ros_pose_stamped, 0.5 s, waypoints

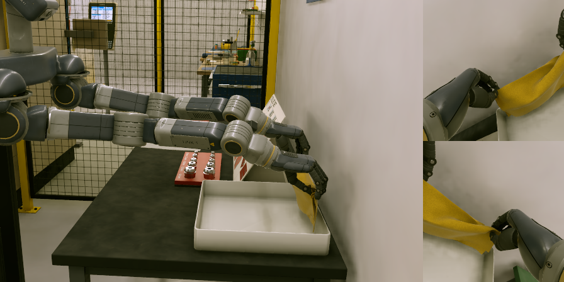R 822 -160 138, 43 1 -90, 90 1 43, 0, tips 16 50 119, 20 64 126, 4 62 125, -12 57 122, -27 59 109. L 820 43 157, 42 0 -91, -91 -1 -42, 0, tips 18 -51 120, 25 -60 126, 4 -50 123, -12 -50 122, -28 -52 110. Base. Camera 624 -1196 554, -5 96 -27, 100 6 2
right_pose: {position: {x: 0.8224, y: -0.1599, z: 0.1376}, orientation: {x: 0.687, y: 0.693, z: 0.156, w: 0.153}}
right_gripper: {position: 0.0000}
right_thumb: {thumb_x: 0.0159, thumb_y: 0.0497, thumb_z: 0.1192}
right_index: {index_x: 0.0199, index_y: 0.0637, index_z: 0.1255}
right_middle: {middle_x: 0.0037, middle_y: 0.0624, middle_z: 0.1248}
right_ring: {ring_x: -0.0120, ring_y: 0.0574, ring_z: 0.1218}
right_little: {little_x: -0.0275, little_y: 0.0591, little_z: 0.1091}
left_pose: {position: {x: 0.8198, y: 0.0427, z: 0.1569}, orientation: {x: -0.694, y: 0.687, z: -0.153, w: 0.152}}
left_gripper: {position: 0.0000}
left_thumb: {thumb_x: 0.0181, thumb_y: -0.0509, thumb_z: 0.1201}
left_index: {index_x: 0.0249, index_y: -0.0595, index_z: 0.1264}
left_middle: {middle_x: 0.0045, middle_y: -0.0504, middle_z: 0.1232}
left_ring: {ring_x: -0.0124, ring_y: -0.0500, ring_z: 0.1219}
left_little: {little_x: -0.0276, little_y: -0.0520, little_z: 0.1095}
base: {forward: 0.0000, left: 0.0000, turn_left: 0.000}

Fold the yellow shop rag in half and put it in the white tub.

right_pose: {position: {x: 0.8214, y: -0.1610, z: 0.1376}, orientation: {x: 0.687, y: 0.693, z: 0.156, w: 0.152}}
right_thumb: {thumb_x: 0.0193, thumb_y: 0.0715, thumb_z: 0.1062}
right_index: {index_x: 0.0201, index_y: 0.0417, index_z: 0.1171}
right_middle: {middle_x: 0.0042, middle_y: 0.0529, middle_z: 0.1206}
right_ring: {ring_x: -0.0121, ring_y: 0.0582, ring_z: 0.1218}
right_little: {little_x: -0.0274, little_y: 0.0596, little_z: 0.1092}
left_pose: {position: {x: 0.8196, y: 0.0427, z: 0.1566}, orientation: {x: -0.694, y: 0.687, z: -0.153, w: 0.153}}
left_thumb: {thumb_x: 0.0199, thumb_y: -0.0748, thumb_z: 0.1050}
left_index: {index_x: 0.0193, index_y: -0.0353, index_z: 0.1160}
left_middle: {middle_x: 0.0048, middle_y: -0.0442, middle_z: 0.1197}
left_ring: {ring_x: -0.0124, ring_y: -0.0490, ring_z: 0.1219}
left_little: {little_x: -0.0276, little_y: -0.0510, little_z: 0.1095}
